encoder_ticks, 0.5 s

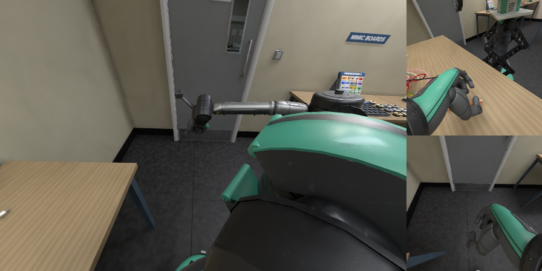R joints 101 99 -106 129 -131 72 -56, 421 -418 172, 37 27 -89, 26 -95 -19, 11, tips 18 29 107, 18 65 108, 7 44 74, -10 40 66, -22 39 59. L joints 55 95 -86 72 138 -93 -98, 200 533 86, -48 -17 -86, -31 95 -1, 12, tips 18 -28 106, 18 -66 108, 6 -44 74, -10 -41 66, -22 -39 60. Torso joints 294. Base. Head -52 37. Camera 88 -71 560, 45 -63 -64, -78 -62 6
3192,3174,837,3519,553,2869,1412,11,18,29,107,18,65,108,7,44,74,-10,40,66,-22,39,59,2672,3126,1065,2863,3622,986,934,12,18,-28,106,18,-66,108,6,-44,74,-10,-41,66,-22,-39,60,294,0,0,2048,1460,2468

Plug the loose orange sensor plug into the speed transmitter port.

3191,3173,836,3515,553,2867,1411,11,18,29,107,18,64,108,7,44,73,-10,40,66,-21,39,59,2673,3128,1067,2868,3622,988,938,12,18,-27,106,18,-65,108,6,-43,74,-10,-41,65,-21,-39,60,294,1,-2,2042,1462,2468
